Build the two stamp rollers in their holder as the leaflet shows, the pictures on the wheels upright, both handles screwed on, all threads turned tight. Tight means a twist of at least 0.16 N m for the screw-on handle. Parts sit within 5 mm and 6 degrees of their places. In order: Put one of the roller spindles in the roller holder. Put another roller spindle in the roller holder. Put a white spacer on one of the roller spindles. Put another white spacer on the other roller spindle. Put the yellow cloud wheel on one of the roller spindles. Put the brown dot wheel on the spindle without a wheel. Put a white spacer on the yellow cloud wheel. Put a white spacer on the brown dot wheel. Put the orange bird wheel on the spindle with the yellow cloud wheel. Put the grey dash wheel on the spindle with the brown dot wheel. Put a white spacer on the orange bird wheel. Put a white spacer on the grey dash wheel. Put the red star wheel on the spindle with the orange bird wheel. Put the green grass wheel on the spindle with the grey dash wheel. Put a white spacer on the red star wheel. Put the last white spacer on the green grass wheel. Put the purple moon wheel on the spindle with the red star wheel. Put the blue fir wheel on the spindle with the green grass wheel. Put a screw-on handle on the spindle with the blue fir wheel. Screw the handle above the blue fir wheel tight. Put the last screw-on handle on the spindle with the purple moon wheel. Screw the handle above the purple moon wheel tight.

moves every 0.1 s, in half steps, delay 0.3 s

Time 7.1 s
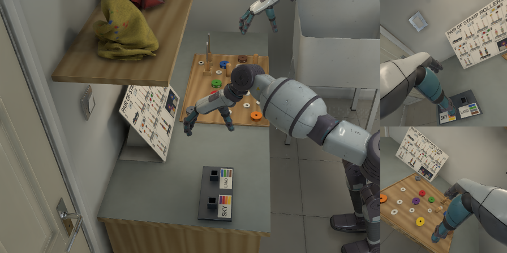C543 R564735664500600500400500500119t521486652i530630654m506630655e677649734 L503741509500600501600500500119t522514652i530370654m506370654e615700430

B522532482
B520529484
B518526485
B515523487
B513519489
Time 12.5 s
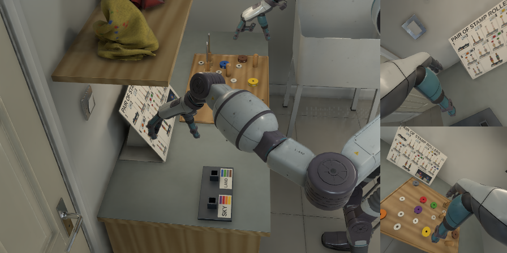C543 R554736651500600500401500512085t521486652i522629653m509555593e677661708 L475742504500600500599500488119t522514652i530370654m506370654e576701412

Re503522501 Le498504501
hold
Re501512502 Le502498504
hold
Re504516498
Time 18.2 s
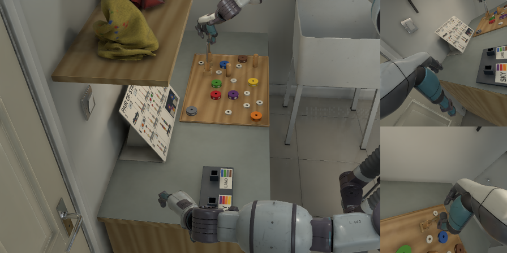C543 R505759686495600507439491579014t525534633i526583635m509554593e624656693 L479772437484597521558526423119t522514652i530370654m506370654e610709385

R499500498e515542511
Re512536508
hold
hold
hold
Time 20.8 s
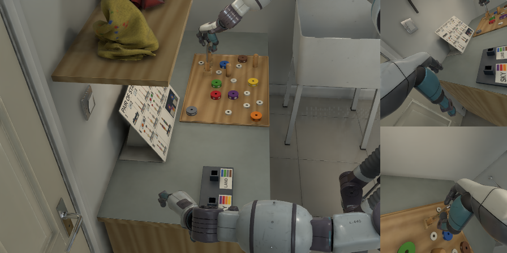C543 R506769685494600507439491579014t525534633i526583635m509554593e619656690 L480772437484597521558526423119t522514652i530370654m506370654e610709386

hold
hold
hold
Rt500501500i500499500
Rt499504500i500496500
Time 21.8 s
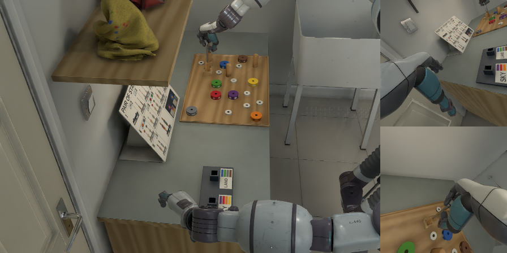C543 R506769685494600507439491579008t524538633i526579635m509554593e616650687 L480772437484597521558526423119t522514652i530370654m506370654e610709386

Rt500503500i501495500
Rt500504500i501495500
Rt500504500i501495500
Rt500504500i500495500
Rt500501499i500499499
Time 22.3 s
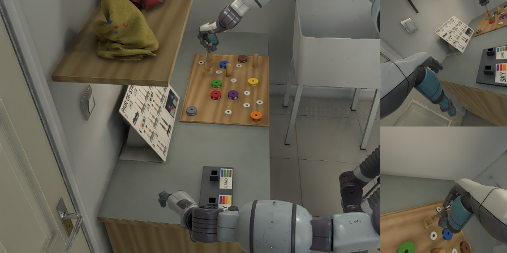C543 R506769685494600507439491579002t524541633i527572635m509554593e616650686 L479772438484597521558526423119t522514652i530370654m506370654e610709386

R500500500t501503498i501497498m500500497
Rt501506496i501495496m500499496
hold
Rt501507497i501493497m500500496
Rm500500496
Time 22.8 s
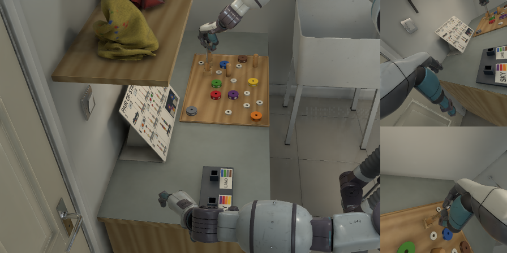C543 R506769685495600507439491579000t524543633i528569635m509555592e616650686 L480772438484597521558526423119t522514652i530370654m506370654e610709386

Rm500500496
Rm500500496
Rm500500496
hold
Rm500500496
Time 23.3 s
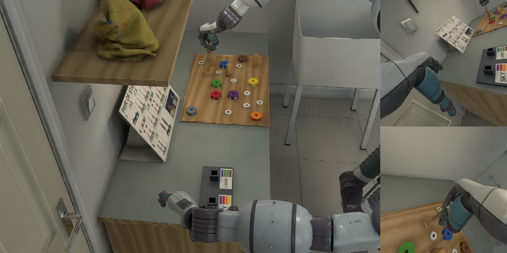C543 R506769685494600507439491579000t524544633i528568635m509554585e616650686 L479772438484597521558526423119t522514652i530370654m506370654e610709386

hold
hold
R500498500m500502498
R500486500
R500472500
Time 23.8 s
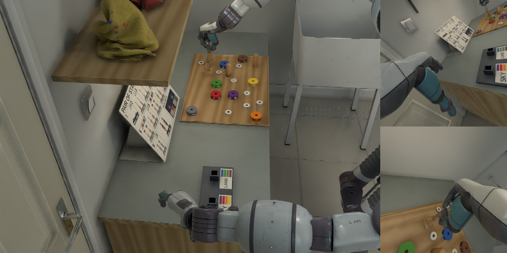C543 R506769685494600507439491579000t524544633i528568635m509554580e616650686 L479772438484597521558526423119t522514652i530370654m506370654e610709386

R500460500
R502456499
R500448500
R500442500
R498454501
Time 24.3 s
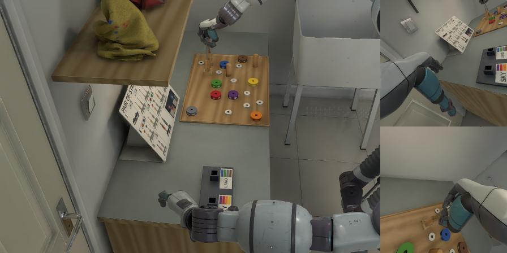C543 R506763685494600507439491579000t524544633i528568635m509556578e617647687 L479772438484597521558526423119t522514652i530370654m506370654e610709386

hold
hold
hold
R523486493500488500500
R553472487498476501500
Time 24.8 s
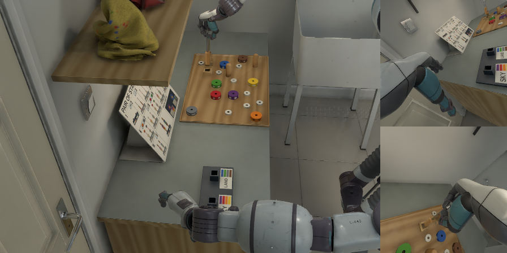C543 R506754685494600507439491579000t524544633i528568635m509556578e621643688 L480772437484597521558526423119t522514652i530370654m506370654e610709386

R588454483498462501500
R606446480498454501500
R606448478498452501500
R593456479497456499500
R581462481499460498500
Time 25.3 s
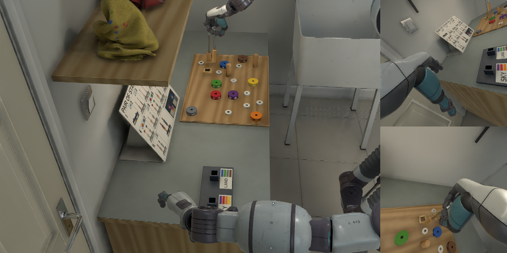C543 R518748682493600506425491566000t524544633i528568635m509556578e635641694 L479772437485597521558526423119t522514652i530370654m506370654e610709386

R568466482499466498500
R558470484497472499500
R554472488497474499500
R552474489499476498500
R553474487499474498500e571658499
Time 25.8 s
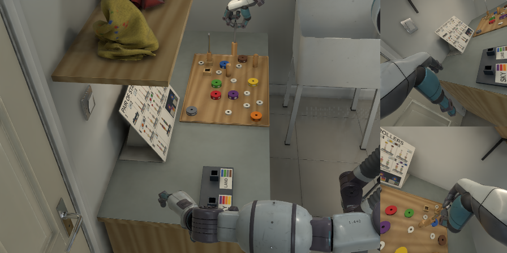C543 R540737678491600504407490536000t524544633i528568635m509556578e671653707 L479772438484597521558526423119t522514652i530370654m506370654e610709386

R558472484499472498500e564662486
R565470484499468498500
R569470484499466498500
R572484474499464498500
R575520456499460498500
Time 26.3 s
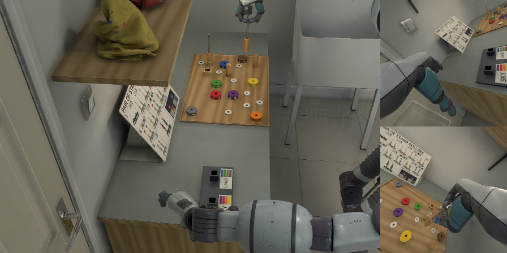C543 R554730674491600501401491514000t524544633i528568635m509556578e691688708 L479772438484597521558526423119t522514652i530370654m506370654e610709386

R563560439499462498500
R535594429499472498500
R505604418498482496500
R481590402498486496500
R470560398497490499500
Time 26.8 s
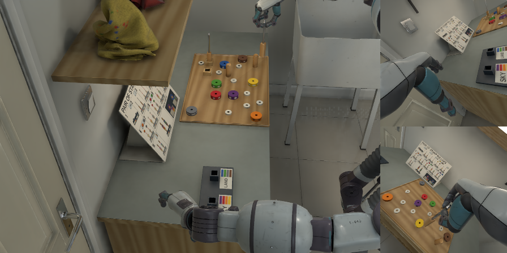C543 R570735663490600499402490482000t524544633i528568635m509556578e705715699 L480772438484597521558526423119t522514652i530370654m506370654e610709385

R472530416498492501500
R478510436
R480500446498496501500e450466516
R480500448498496501500e452502505
R475500445498496501500e449568482
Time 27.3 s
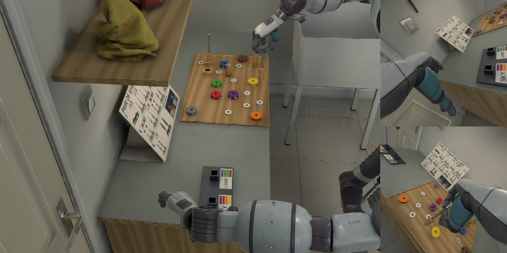C543 R566752641492600498404492472000t524544633i528568635m509556578e697710702 L479772437485597521558526423119t522514652i530370654m506370654e610709385

R470502434498496501500e440620460
R467500427499494503500e431614455
R467498421501494502500
R463500405500492500500
R456498388500492500500
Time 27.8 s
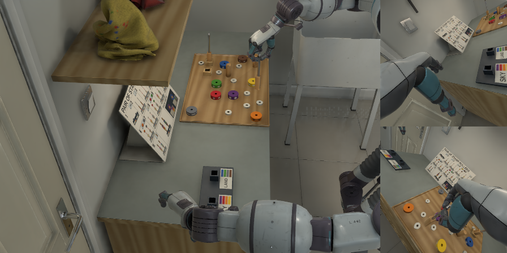C543 R560752626492600497405491469000t524544633i528568635m509556578e684719700 L479772438485597521558526423119t522514652i530370654m506370654e610709386

R448502376500490500500
R446502371500490500500
R445500369501490502500
R447500368501490502500
R447500368499490503500
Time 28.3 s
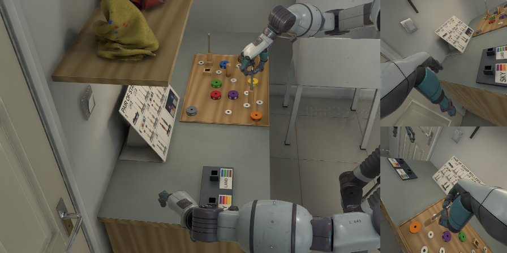C543 R549752599492600496408492462000t524544633i528568635m509556578e658741686 L480772438485597521558526423119t522514652i530370654m506370654e610709385

R447502368498490501500
R448502370498490501500
R448502370500490500500
R445502369501490502500
R445502369499492503500
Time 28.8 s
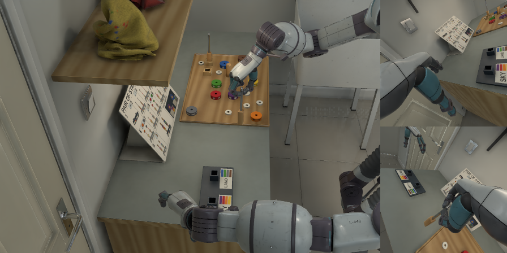C543 R535753566493600496411492454000t524544633i528568635m509556578e628754662 L480772438485597521558526423119t522514652i530370654m506370654e610709385

R447502368499492503500
R448502370498490501500
R445500369499490503500
R445502369499490503500e436472408
R445502369499490503500e438464409
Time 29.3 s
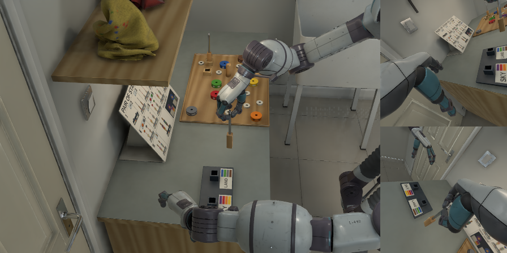C543 R522753532493600496416492447000t524544633i528568635m509556578e606756634 L479772438485597521558526423119t522514652i530370654m506370654e610709385

R445502373496490502500e445466404
R448504376496492502500e458472398
R451504382498492501500
R459498407497494503500
R472502438497496503500
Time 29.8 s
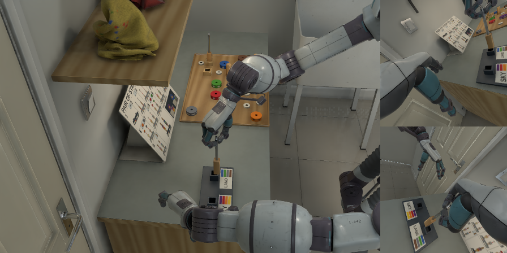C543 R508754499494600495421492439000t524544633i528568635m509556578e589749608 L479772438485597521558526423119t522514652i530370654m506370654e610709385

R485504474
R493500494
R499500503498500501500
hold
hold
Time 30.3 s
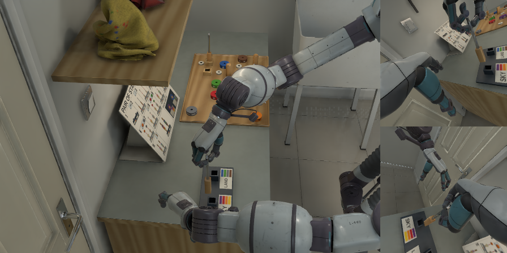C543 R500754480493600495423492436000t524544633i528568635m509556578e582743590 L479772437484597521558526423119t522514652i530370654m506370654e610709385

hold
hold
hold
hold
hold
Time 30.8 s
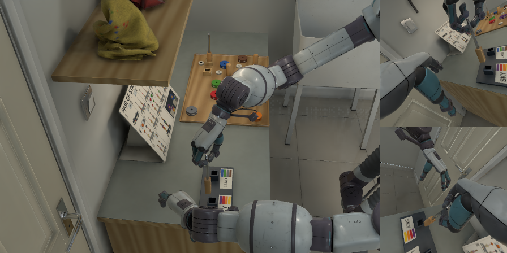C543 R500754480493600494424491436000t524544633i528568635m509556578e583743590 L479772437484597521558526423119t522514652i530370654m506370654e610709385

R510510487t501506498i501493496
R519520477501500502500e497498503
R523528473502498504500e492490512
R515524479e493490509
R510524487
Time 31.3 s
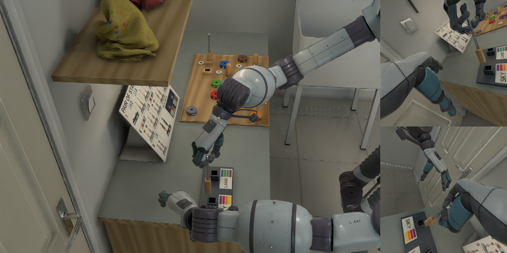C543 R502756479493600494424491436000t524543633i527568635m509556578e583743590 L479772438484597521558526423119t522514652i530370654m506370654e610709386

R505524496
R500528500
R498532501
R500530500
R501524502
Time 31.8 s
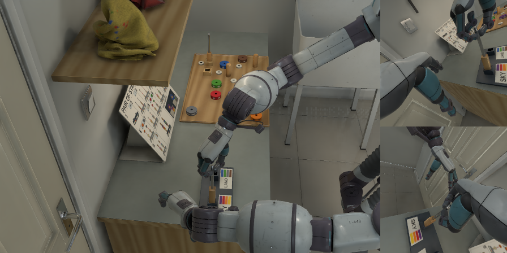C543 R505762475492600495424490436000t524543633i527568635m509556578e583743591 L480772438485597521558526423119t522514652i530370654m506370654e610709385

R500512500
R500506500
hold
hold
Rt501505498i501495497
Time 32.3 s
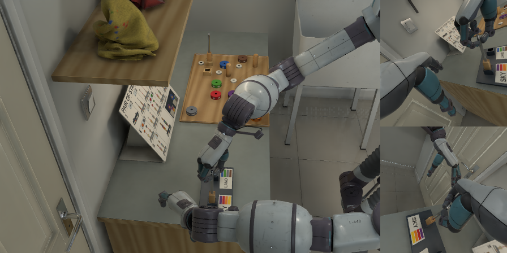C543 R504768475492600495424490436000t524543633i527568635m509556578e585746591 L479772438484597521558526423119t522514652i530370654m506370654e610709385

Rt500502499i500498499
Rt500499500i500501500
R500498500
Rt500499500i500501500
Rt500499500i500501500
Rt500497500i499503500
Rt500492501i499509499m500499504
Rt500490500i498512499m500498509
Rt500490501i498512500m500499510
Rt500492501i499509500m500499509
Rt500497499m500500506
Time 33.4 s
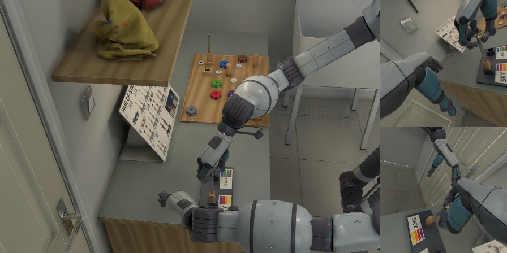C543 R504768475492599495424490436008t524537634i527575635m509555580e585746591 L479772438484597521558526423119t522514652i530370654m506370654e610709385

Rt500500499m500500504
hold
hold
hold
R500496500
R500476500
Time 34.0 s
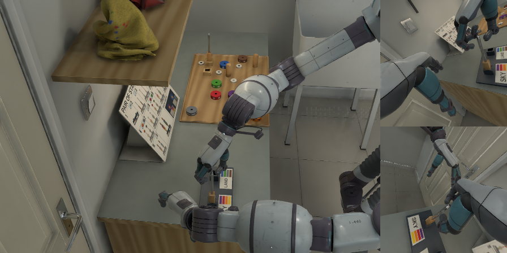C543 R504768475492599495424490436020t524530633i525587635m509554592e585746591 L479772438484597521558526423119t522514652i530370654m506370654e610709385

R502452504
R502438521500506500500
R502444547498514501500
R506472586494526502500e516516565
R508502618493534503500
R508522640491538504500
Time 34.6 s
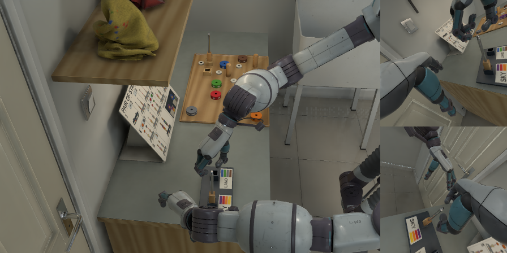C543 R505758478491599495422490438020t524530633i525587635m509554592e583744592 L479772437484597521558526423119t522514652i530370654m506370654e610709385

R510524639491540504500
R510524639493540503500e563542589
R510522634493540503500e563536584
R509522637493540503500e565532579
R509526637493540503500e569532573
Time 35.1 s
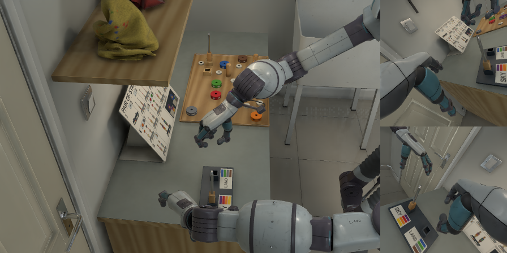C543 R507759509486598490408483465020t524530633i525587635m509554592e593753612 L479772438484597521558526423119t522514652i530370654m506370654e610709385

R508524640493540503500e570528568
R509524637493542503500e570524564
R509526637493542503500e570522560
R509524637493540503500e570518558
R509524637493540503500e570514553
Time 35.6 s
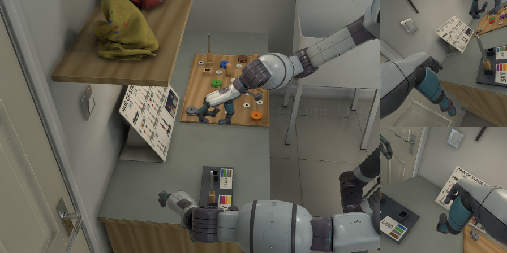C543 R508765543479597488402479500020t524530633i525587635m509554592e610761632 L479772438484597521558526423119t522514652i530370654m506370654e610709385

R509524637493540503500e568510548
R509522637493542503500e566508544
R509526637493542503500e563508541
R509524637493542503500e558506536
R508524638493540503500e557504533
